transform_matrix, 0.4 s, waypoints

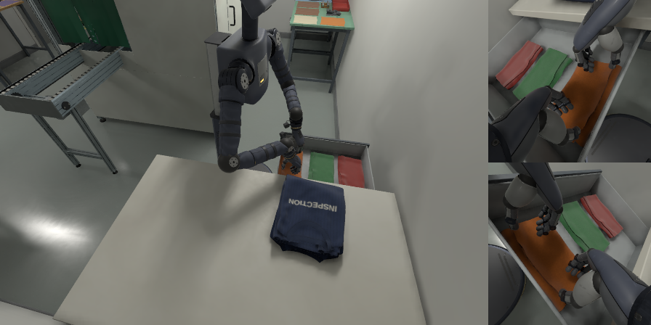R 351 -160 764, -28 -7 -96, 82 50 -28, 36, tips 15 21 124, 21 72 125, 4 73 125, -13 73 121, -28 75 109. L 325 -19 765, -36 -9 -93, -88 36 31, 37, tips 15 -21 124, 21 -72 125, 4 -73 125, -12 -73 122, -28 -75 109. Base. Camera 463 -1023 1767, -26 60 -75, 92 39 -1
right matrix: -0.502 0.818 -0.279 0.351 0.861 0.504 -0.073 -0.160 0.081 -0.277 -0.957 0.764; gripper: 0.036; thumb: 0.015 0.021 0.124; index: 0.021 0.072 0.125; middle: 0.004 0.073 0.125; ring: -0.013 0.073 0.121; little: -0.028 0.075 0.109
left matrix: -0.305 -0.881 -0.363 0.325 -0.929 0.359 -0.089 -0.019 0.209 0.310 -0.928 0.765; gripper: 0.037; thumb: 0.015 -0.021 0.124; index: 0.021 -0.072 0.125; middle: 0.004 -0.073 0.125; ring: -0.012 -0.073 0.122; little: -0.028 -0.075 0.109
base: 0.000 0.000 0.000

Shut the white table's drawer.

right matrix: -0.549 0.833 -0.072 0.389 0.836 0.547 -0.046 -0.148 0.001 -0.086 -0.996 0.843; middle: 0.004 0.072 0.125; ring: -0.012 0.073 0.121
left matrix: -0.235 -0.967 -0.101 0.360 -0.972 0.233 0.028 0.010 -0.003 0.105 -0.994 0.844; ring: -0.013 -0.072 0.122
